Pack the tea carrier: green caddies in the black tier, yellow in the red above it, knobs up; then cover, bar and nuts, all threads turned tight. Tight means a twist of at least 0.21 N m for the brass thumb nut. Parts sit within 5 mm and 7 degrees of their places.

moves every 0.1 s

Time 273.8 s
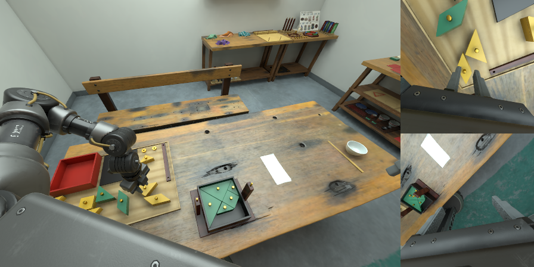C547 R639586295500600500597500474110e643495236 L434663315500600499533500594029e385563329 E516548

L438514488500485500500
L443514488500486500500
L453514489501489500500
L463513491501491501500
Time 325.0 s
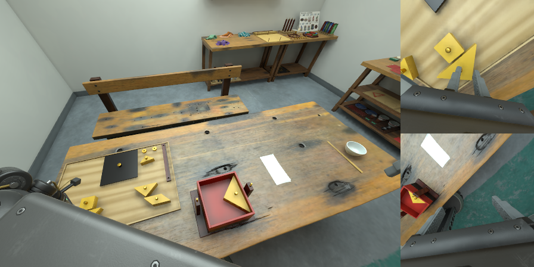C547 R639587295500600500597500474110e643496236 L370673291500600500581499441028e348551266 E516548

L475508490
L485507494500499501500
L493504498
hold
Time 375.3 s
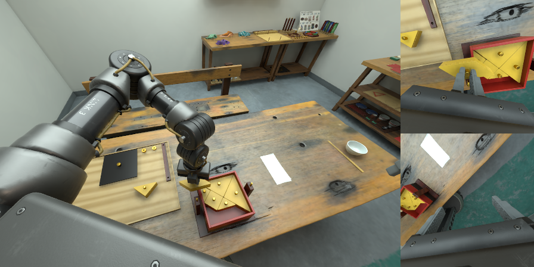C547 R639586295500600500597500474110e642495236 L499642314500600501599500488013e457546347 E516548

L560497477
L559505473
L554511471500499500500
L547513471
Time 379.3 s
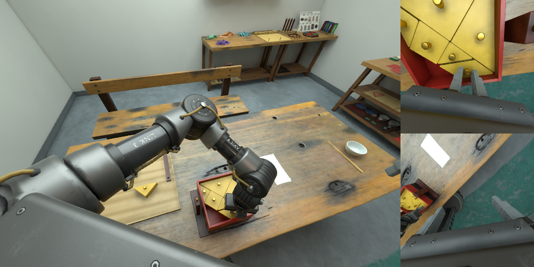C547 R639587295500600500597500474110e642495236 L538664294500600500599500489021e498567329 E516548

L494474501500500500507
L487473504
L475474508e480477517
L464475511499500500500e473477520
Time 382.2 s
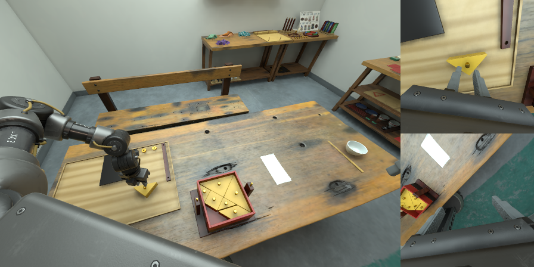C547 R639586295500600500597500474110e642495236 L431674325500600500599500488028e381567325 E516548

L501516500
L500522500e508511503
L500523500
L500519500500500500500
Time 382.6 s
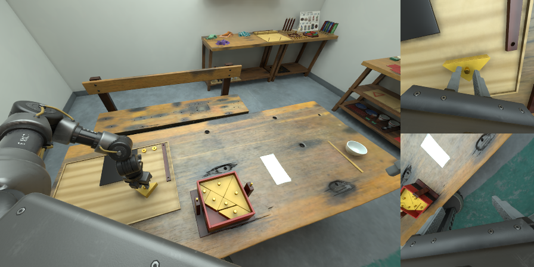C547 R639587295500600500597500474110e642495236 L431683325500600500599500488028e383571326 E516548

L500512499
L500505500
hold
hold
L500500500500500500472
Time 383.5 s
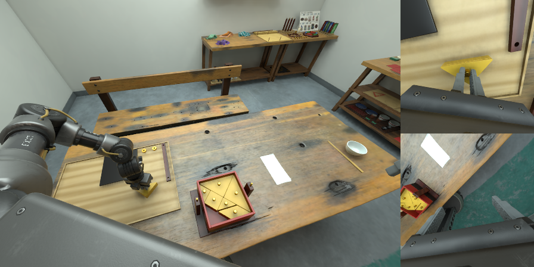C547 R639586295500600500597500474110e642495236 L431685325500600500599500488013e384574326 E516548

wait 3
L499495500
L500488500
L503479501500501500500
L508472501
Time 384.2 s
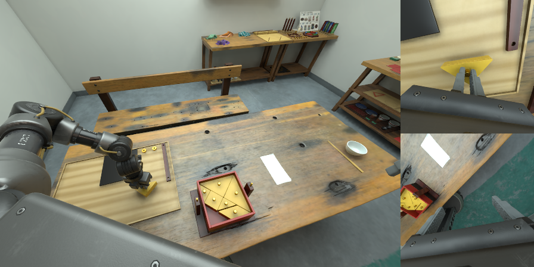C547 R639586295500600500597500474110e643495236 L431681325500600500599500488013e383571326 E516548

L518466501500504500500
L528465501500506500500
L540464501499509501500e535481528
L549464499499511501500e550480533
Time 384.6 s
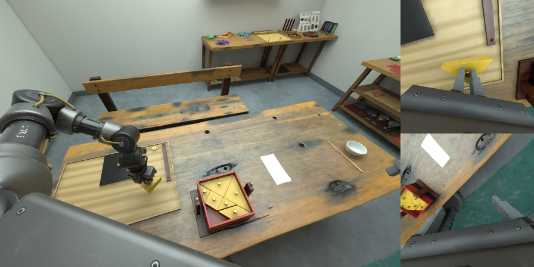C547 R639586295500600500597500474110e643495236 L442667325500600500598500480013e390564332 E516548

L559464496500513501500e562479536
L565464492500515500500e572478532
L566464487500516500500e579475526
L564464482500516500500
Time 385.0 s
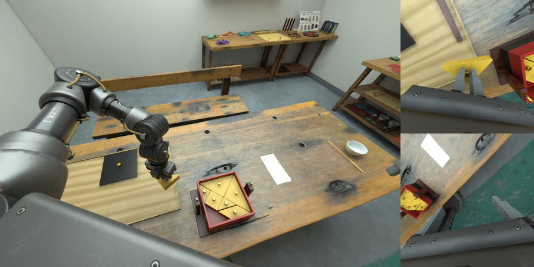C547 R639586295500600500597500474110e642495236 L466652323500600500592500461013e418555345 E516548

L561464478500515500500
L559465474499515500500
L558468468499515500500e579468495
L557474463500516500500e583463487
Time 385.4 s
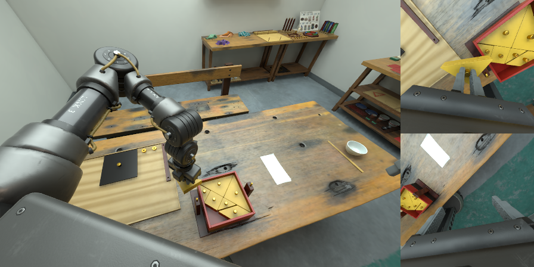C547 R639586295500600500597500474110e643495236 L491638313500600500581500442013e450543348 E516548

L552486461500515500500e577475481
L548498460500514500500
L539513463499512499500
L531524469500510499500
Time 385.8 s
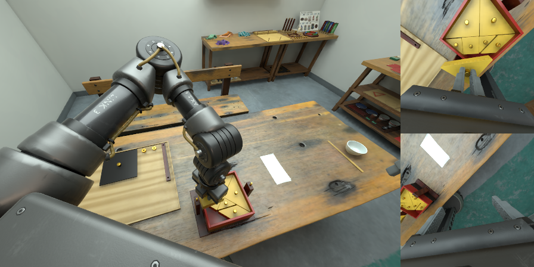C547 R639586295500600500597500474110e642495236 L510636298499600500568501427013e478539341 E516548

L521532477500507499500
L514533483500505500500
L507526491
L502518497
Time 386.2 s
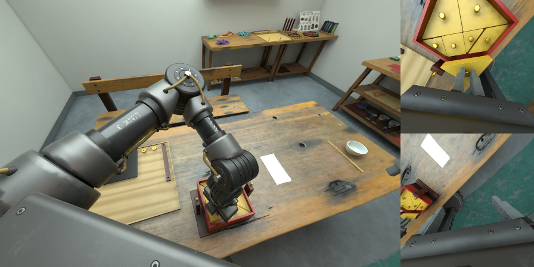C547 R639586295500600500597500474110e642495236 L517649290499600500563501422013e490551336 E516548

L500509500500500499500
hold
hold
hold
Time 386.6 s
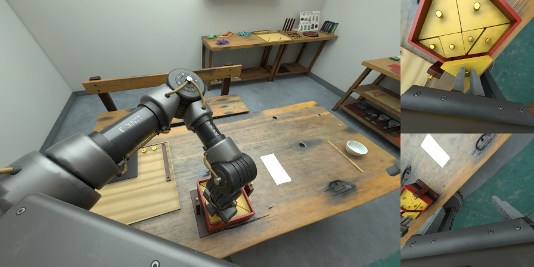C547 R639586295500600500597500474110e642495236 L518651290500600500562500422013e489554336 E516548

hold
hold
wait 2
L499501499
L499503499
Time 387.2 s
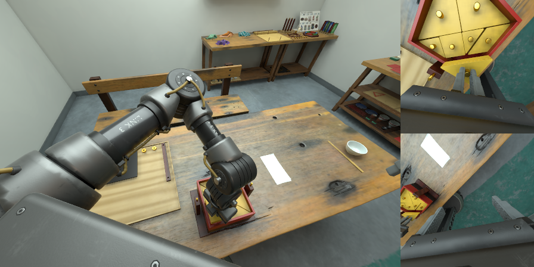C547 R639586295500600500597500474110e642495236 L517651290500600500563500422013e489554336 E516548

L500506499
L500510500
L500513500
L500515500
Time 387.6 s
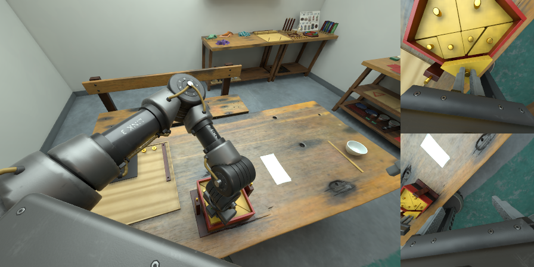C547 R639586295500600500597500474110e642495236 L517655290500600500563500422013e489557336 E516548

L500516500
L500517500e500512499
L499516500e500512498
L500514500e500511498
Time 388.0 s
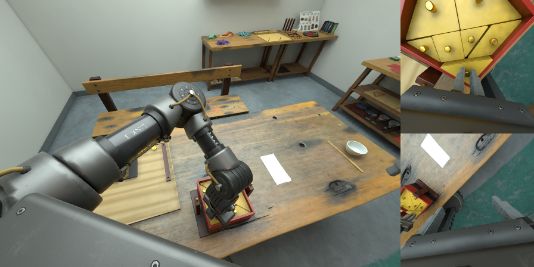C547 R639586295500600500597500474110e642495236 L517662290500600500563500422013e489563335 E516548

L499512500e499510499
L500510500
L500507500
L500504500
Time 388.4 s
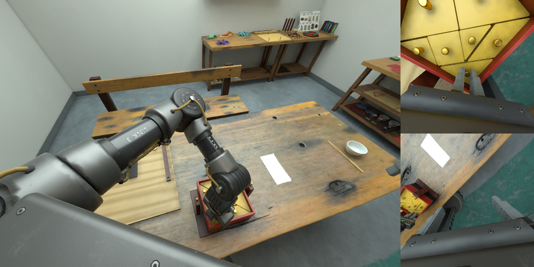C547 R639586295500600500597500474110e642495236 L518666290500600500563500422013e489566334 E516548

hold
hold
L500500500
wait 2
L499500500500500500510
L499500500500500500508
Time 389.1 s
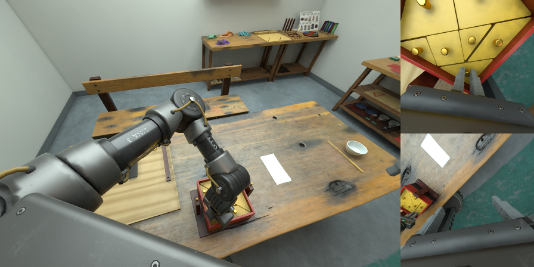C547 R639586295500600500597500474110e642495236 L517666290500600500563500422013e489567335 E516548

hold
hold
L500498500
L500493499
L500484500
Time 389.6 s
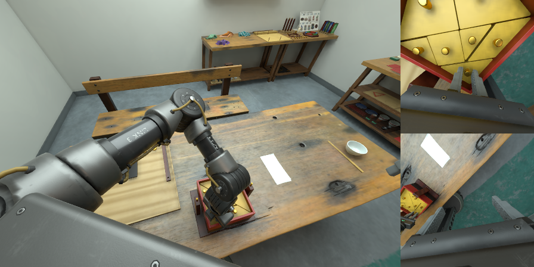C547 R639586295500600500597500474110e642495236 L517665290500600500563500422021e489566335 E516548

L499475500
L495468503500499500515
L488465506
L479465511500498500500
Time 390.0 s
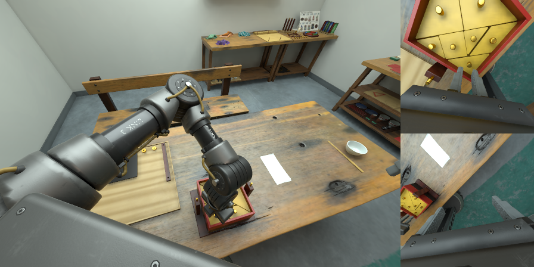C547 R639586295500600500597500474110e642495236 L515653291500600500563500422026e487556337 E516548

L470467516500497500500
L458475522500496500500e458471519
L448486528500496501500e443483522
L441498531499496501500e428497522
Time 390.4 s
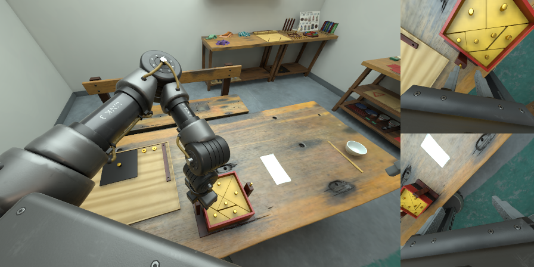C547 R639587295500600500597500474110e642495236 L499644299500600501567500426036e471545344 E516548

L437505533499495500500e417505518
L435510535500495500500e408505512
L435513534500495500500
L434515534500494501500
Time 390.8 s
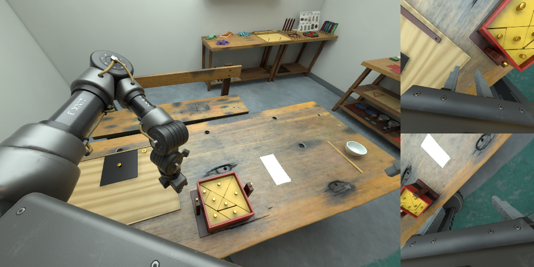C547 R639588295500600500597500474110e643496236 L474648313500600500572500430036e434549348 E516548

L436516533500494501500
L436515534501494500500e405513471
L435515535501495500500e410515462
L434515534500495500500e422510458
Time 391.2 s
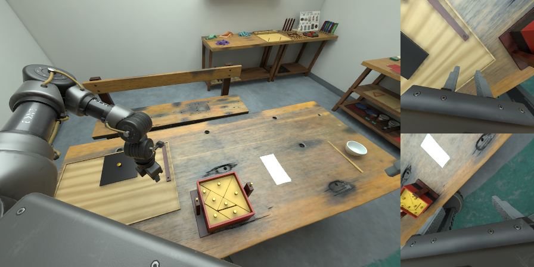C547 R639587295500600500597500474110e642495236 L448653326500600500577500436036e396553337 E516548

L435514534500495500500
L436514535501494500500
L437514534501495501500
L437515535501495501500
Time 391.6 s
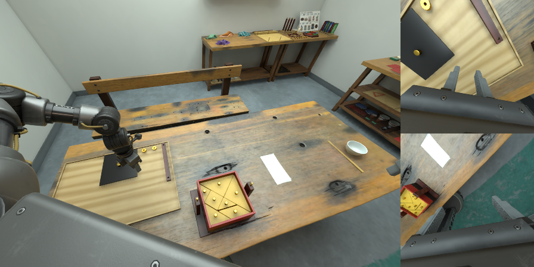C547 R639586295500600500597500474110e642495236 L421658339500600500582500442036e375554321 E516548

L436515535500495500500
L438515533500495500500
L443514530501495500500
L451515527501496501500
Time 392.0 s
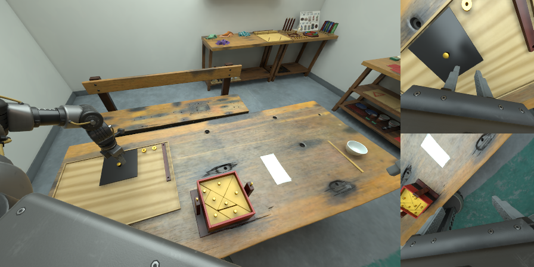C547 R639586295500600500597500474110e643495236 L396665352500600499586499448036e368557314 E516548

L460515522501497501500
L473514516501498500500
L482514511501498500500
L491512506
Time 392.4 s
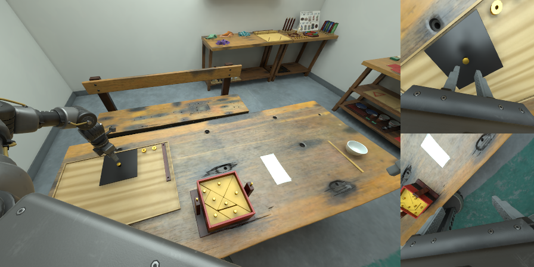C547 R639586295500600500597500474110e642495236 L383670359500600500587500451036e369560315 E516548

hold
hold
hold
hold
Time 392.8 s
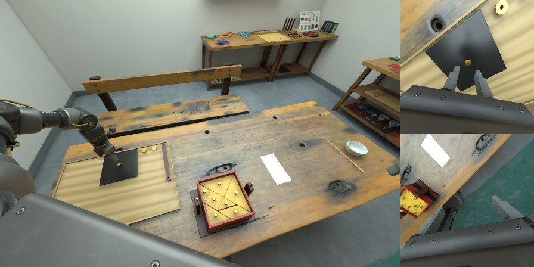C547 R639586295500600500597500474110e642495236 L382672360500600500588500452036e370561315 E516548

hold
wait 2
L500507500
L501515500
L501528499
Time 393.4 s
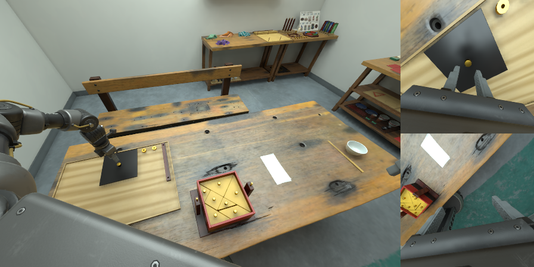C547 R639586295500600500597500474110e642495236 L382675360500600500588500452036e371562316 E516548

L501536500
L500534500
L501525500500500500500
L500515499
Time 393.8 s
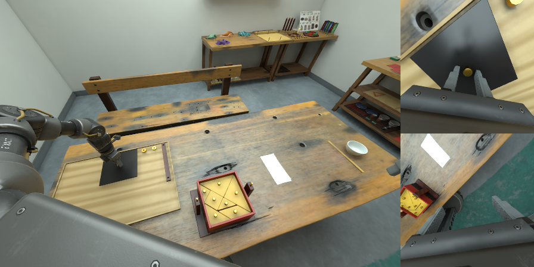C547 R639586295500600500597500474110e642495236 L382688359500600500588500452036e376571319 E516548

L500508499
L500503500
hold
hold
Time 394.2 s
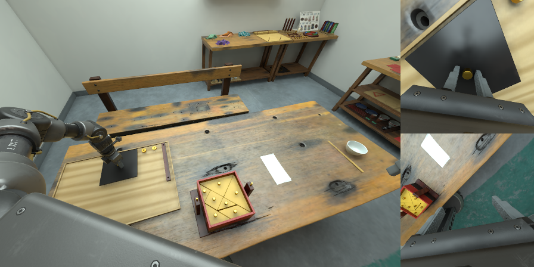C547 R639586295500600500597500474110e642495236 L382690360500600500588500452036e377572320 E516548

L500500500500500500464
hold
hold
hold
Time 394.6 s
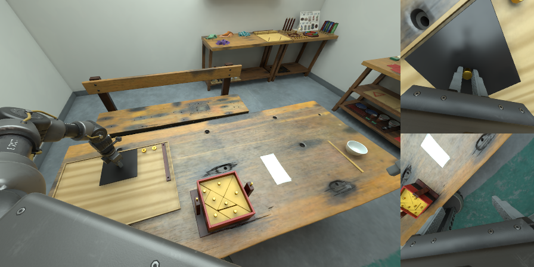C547 R639586295500600500597500474110e642495236 L382690360500600500588500452022e377572320 E516548

hold
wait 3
L500495500
L500490500
L502483500
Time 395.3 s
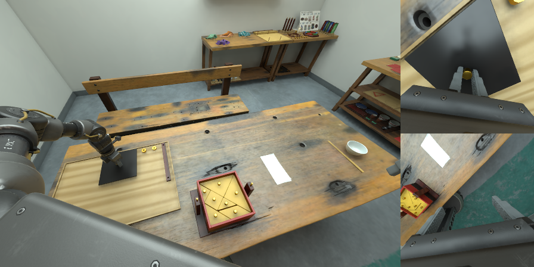C547 R639586295500600500597500474110e642495236 L382688359500600500588500452021e376571319 E516548

L505478498
L514474496
L524475493
L537475490
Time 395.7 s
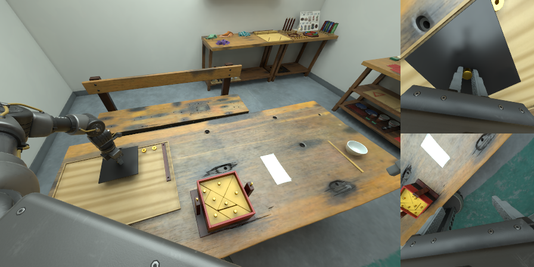C547 R639586295500600500597500474110e642495236 L389678358500600500588500452021e373565318 E516548

L548476487e503487506
L559477484
L568476481
L572476480
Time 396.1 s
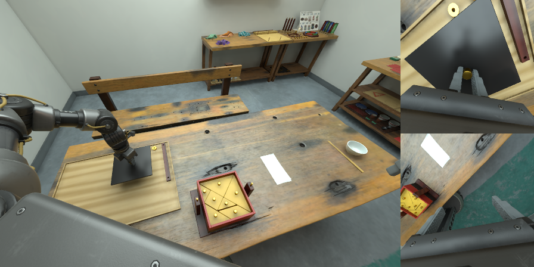C547 R639586295500600500597500474110e642495236 L414669351500600500588501452021e375561321 E516548

L572476480
L572477480e538495530
L574477480e546494533
L573477480499501500500e554492534
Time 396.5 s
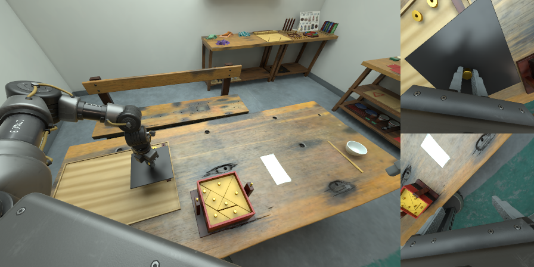C547 R639586295500600500597500474110e643495236 L443660344500600500588500452021e390560333 E516548

L573477479e560493532
L572478480e564494528
L572480480e569493524
L568481481e570493518
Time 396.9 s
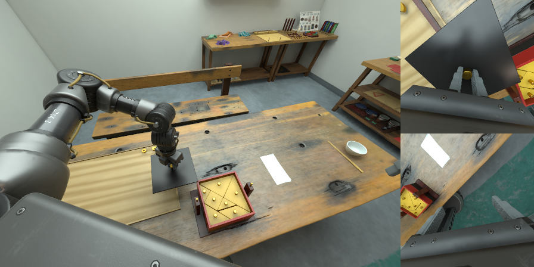C547 R639587295500600500597500474110e642495236 L472652336500600500587500451021e415557345 E516548

L562482483e568484513
L552482486e558479507
L540483488500501500500e545479503
L528481492e529484500
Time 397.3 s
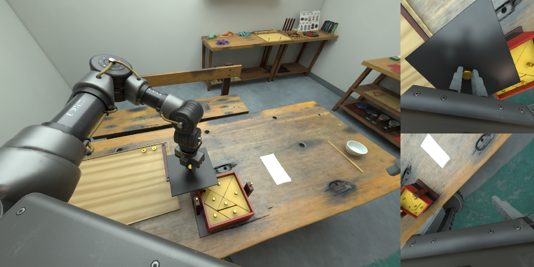C547 R639586295500600500597500474110e642495236 L492645331499600500587500451021e439550349 E516548

L515485495e516490499
L507489499e505492500
Le502495500
hold
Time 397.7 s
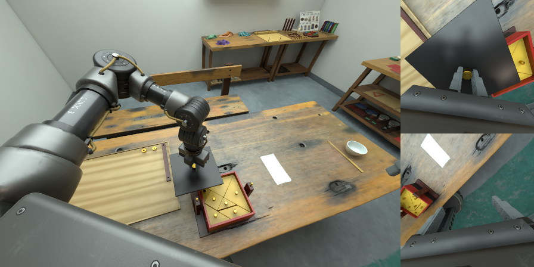C547 R639586295500600500597500474110e643495236 L495641331500600500587500451021e444547349 E516548

hold
L500498499
hold
hold
hold
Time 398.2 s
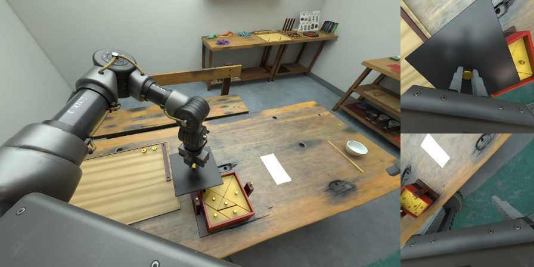C547 R639586295500600500597500474110e642495236 L495641330500600500587500451021e444546349 E516548

hold
L505499497
L511499492
L522499484
L532499477
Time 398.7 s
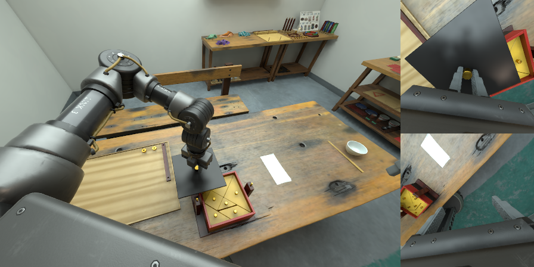C547 R639586295500600500597500474110e643495236 L500641327500600500587500451021e449547348 E516548

L544499470e554494491
L550500465e563491485
L548500466e558494483
L541502470e546503484
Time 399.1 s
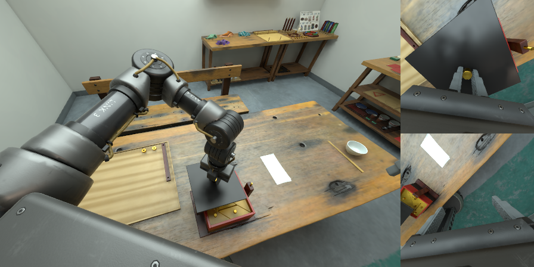C547 R639586295500600500597500474110e642495236 L518641315499600500587500451021e472545343 E516548

L529511479500499499500e534510486
L518521486
L508529494
L503531498
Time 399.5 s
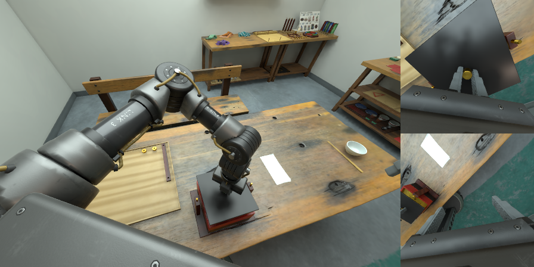C547 R639587295500600500597500474110e643495236 L528650309500600500587500452021e483552339 E516548

L500524500e499527499
L500517500e499521499
L499511500
L499508500
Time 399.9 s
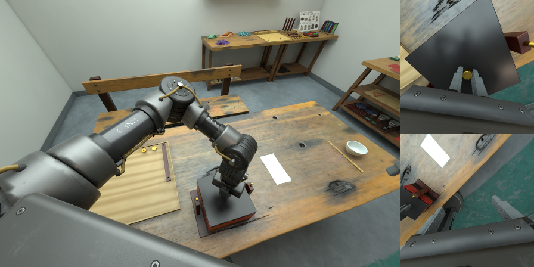C547 R639586295500600500597500474110e642495236 L528658309500600500587500452021e483560339 E516548

L500505500
L500503500
hold
hold
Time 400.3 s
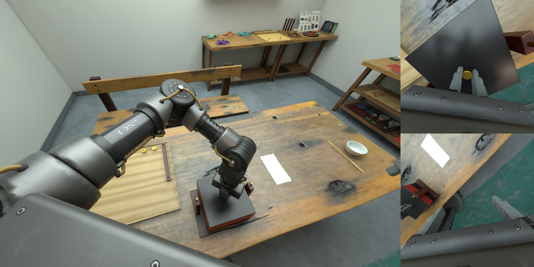C547 R639586295500600500597500474110e642495236 L528659309500600500587500452021e483562339 E516548

hold
hold
L500500500500500500513
hold
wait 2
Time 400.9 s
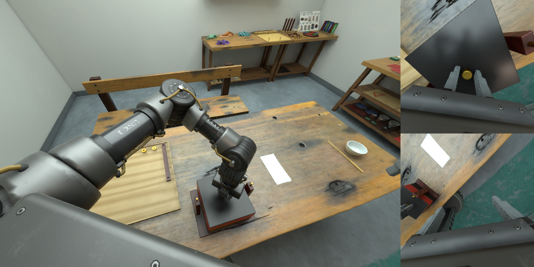C547 R639586295500600500597500474110e642495236 L528660309500600500587500452034e483562339 E516548

hold
L499496500
L499490500
L499484501
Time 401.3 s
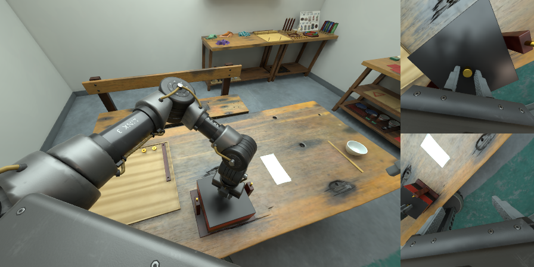C547 R639586295500600500597500474110e642495236 L528657309500600500587500452034e483561339 E516548

L498481502500499500496
L492485507500498500500
L486491515500496500500
L476498525500493500500
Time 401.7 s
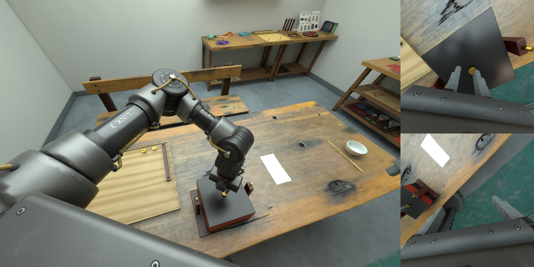C547 R639586295500600500597500474110e642495236 L524652313500600500589500455030e479556341 E516548

L469501533500491500500
L460505542500488500500
L454508548500487500500e443499515
L450511552500486500500e439499512
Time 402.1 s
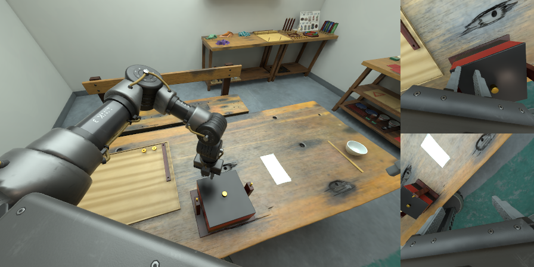C547 R639586295500600500597500474110e642495236 L507654330500600500596500470030e460556347 E516548

L448513554500485500500
L448516555500484500500
L449517553500484500500
L449517553501485500500
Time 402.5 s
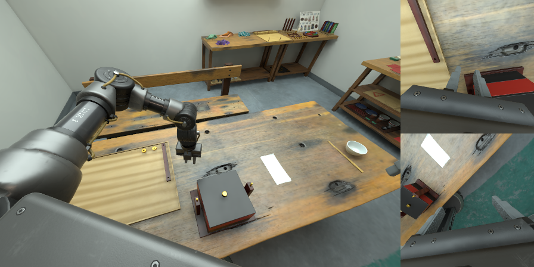C547 R639586295500600500597500474110e643495236 L486661351500600499600500492030e437558348 E516548

L448518554501485500500
L449518554500485500500e471507496
L450518553500485500500
L452517552501486500500
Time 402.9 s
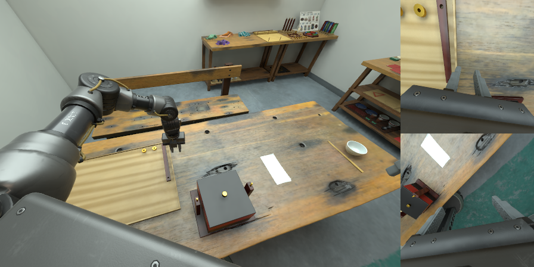C547 R639586295500600500597500474110e643495236 L465668373500600499599500513030e424561347 E516548

L457518546501487500500
L464518537501489500500
L473517530501491500500
L482517520501494501500
